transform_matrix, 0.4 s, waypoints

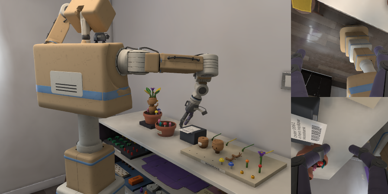R 403 -340 136, 4 40 -92, -99 10 0, 35, tips 0 -26 146, 0 25 147. L 403 244 505, 0 0 -100, 0 -100 0, 126, tips 0 75 146, 0 -74 147. Base. Camera -842 -809 565, 85 49 -20, 50 -87 -1
right matrix: -0.094 -0.995 0.044 0.403 -0.911 0.103 0.400 -0.340 -0.402 -0.002 -0.915 0.136; gripper: 0.035; thumb: 0.000 -0.026 0.146; index: 0.000 0.025 0.147
left matrix: 1.000 0.000 -0.003 0.403 0.000 -1.000 0.001 0.244 -0.003 -0.001 -1.000 0.505; gripper: 0.126; thumb: 0.000 0.075 0.146; index: 0.000 -0.074 0.147
base: 0.000 0.000 0.000

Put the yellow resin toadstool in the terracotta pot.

right matrix: -0.113 -0.993 0.044 0.326 -0.907 0.121 0.404 -0.471 -0.406 0.005 -0.914 0.123; thumb: 0.000 -0.025 0.146
left matrix: 1.000 0.000 -0.002 0.403 0.000 -1.000 0.001 0.243 -0.002 -0.001 -1.000 0.505
